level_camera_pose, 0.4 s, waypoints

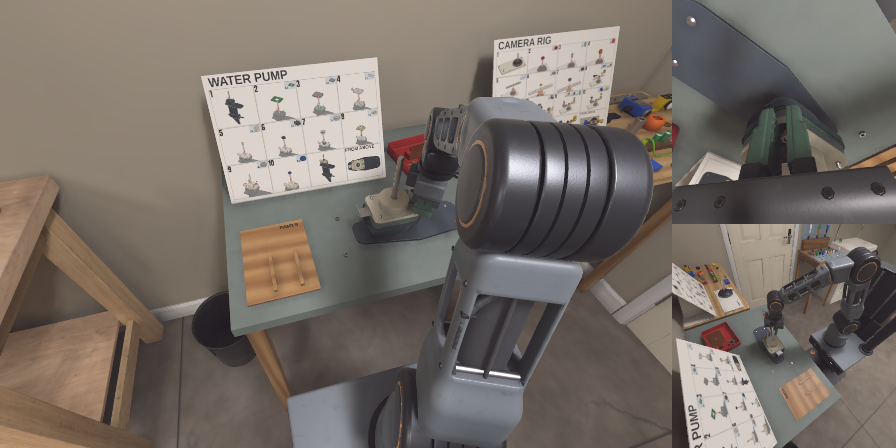R 187 492 482, -3 100 2, -39 0 -92, 9. Base. Head -14 49. Camera 590, 0 75 66, 100 0 0
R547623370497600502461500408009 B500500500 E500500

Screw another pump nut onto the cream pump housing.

R544623369497600501402497478000
